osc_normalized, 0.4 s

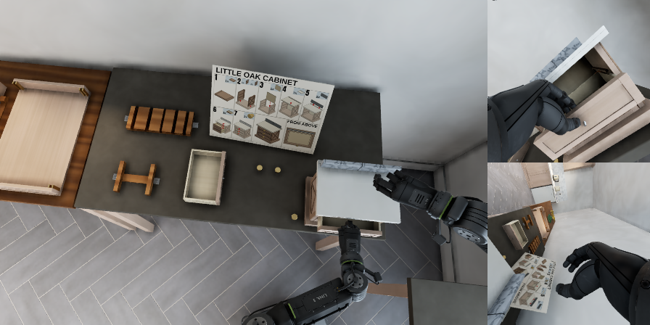R 521 -272 1313, 71 0 -71, 35 87 35, 30, tips 12 18 104, 20 61 105, 5 60 105, -8 34 56, -18 33 50. L 450 -241 1018, 45 -23 -86, -80 33 -50, 11, tips 13 -23 104, 21 -47 106, 6 -47 106, -9 -36 47, -18 -35 42. Base. Camera 416 137 2087, 32 -11 -94, -31 -95 1

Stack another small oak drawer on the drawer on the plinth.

[0.000, 0.000, 0.000, 0.000, 0.000, 0.000, 0.24, 0.000, 0.000, 0.000, 0.000, 0.000, 0.000, 0.000, 0.000, 0.000, 0.000, 0.000, 0.000, 0.000, 0.000, 0.000, 0.000, 0.000, 0.000, 0.000, 0.000, 0.000, 0.26, -0.001, 0.061, 0.001, -0.001, -0.090, -0.005, 0.000, -0.077, 0.000, 0.001, 0.008, 0.008, 0.004, 0.013, 0.012, 0.000, 0.000, 0.000]
